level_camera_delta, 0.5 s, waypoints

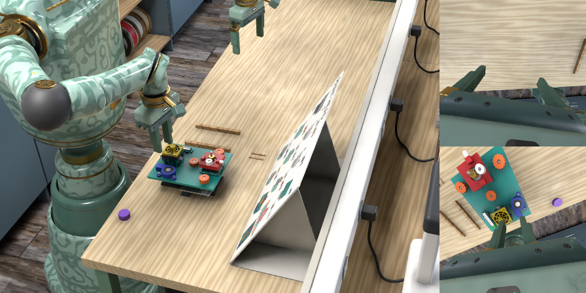R -195 923 1215, 1 100 0, -56 0 -83, 30. L 26 904 1660, 1 100 0, -60 0 -80, 110. Base. Camera 1055, -4 61 79, 100 6 0

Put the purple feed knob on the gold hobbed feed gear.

R427550418500491501512 L500500499500500500500 B500500500
